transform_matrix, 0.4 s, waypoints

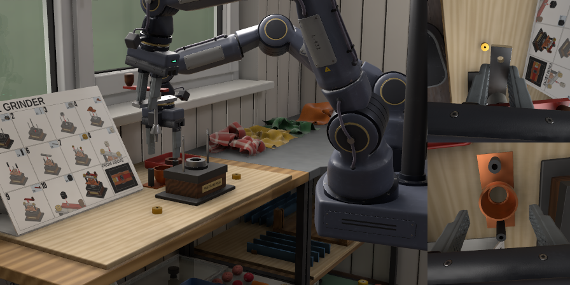R 627 -18 98, -1 0 -100, -98 18 1, 73. L 515 274 284, 20 -3 -98, 97 -17 20, 21. Base. Camera -208 1578 520, 39 -90 -22, -92 -40 0
right matrix: -0.180 -0.984 -0.005 0.627 -0.984 0.180 0.002 -0.018 -0.001 0.006 -1.000 0.098; gripper: 0.073
left matrix: 0.171 0.966 0.196 0.515 0.985 -0.169 -0.027 0.274 0.007 0.198 -0.980 0.284; gripper: 0.021
base: 0.000 0.000 0.000

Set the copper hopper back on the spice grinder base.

right matrix: -0.180 -0.984 -0.002 0.627 -0.984 0.180 0.002 -0.017 -0.001 0.003 -1.000 0.042
left matrix: 0.171 0.966 0.197 0.515 0.985 -0.168 -0.030 0.274 0.005 0.199 -0.980 0.284; gripper: 0.000
